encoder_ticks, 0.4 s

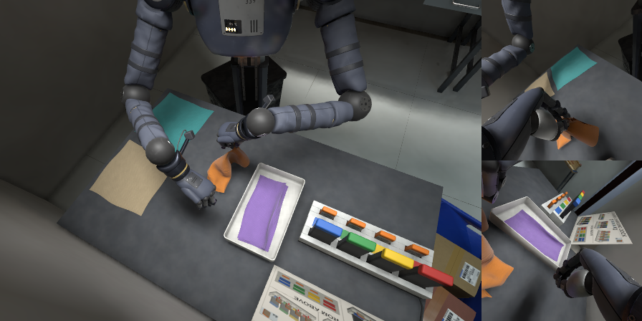R joints 33 26 -36 95 -127 71 146, 554 -103 135, 15 -6 -99, 39 92 0, 0, tips 15 45 123, 24 52 126, 6 53 125, -10 41 61, -21 40 55. L joints 43 23 -61 108 76 -80 -44, 363 -27 158, 0 0 -100, 39 92 0, 0, tips 16 -39 123, 24 -51 126, 5 -49 125, -10 -43 56, -22 -42 51. Torso joints 796. Base. Camera 820 72 891, -47 -9 -88, -7 100 -6
2425,2349,1637,3133,602,2854,3708,0,15,45,123,24,52,126,6,53,125,-10,41,61,-21,40,55,2541,2305,1351,3276,2909,1139,1552,0,16,-39,123,24,-51,126,5,-49,125,-10,-43,56,-22,-42,51,796,0,0,2048

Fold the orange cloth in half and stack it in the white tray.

2425,2349,1637,3133,603,2854,3707,0,15,46,122,23,50,125,6,53,124,-10,41,61,-21,40,55,2606,2258,1372,3277,2943,1090,1616,0,17,-56,117,21,-41,122,5,-41,120,-11,-44,55,-21,-41,51,796,0,0,2048
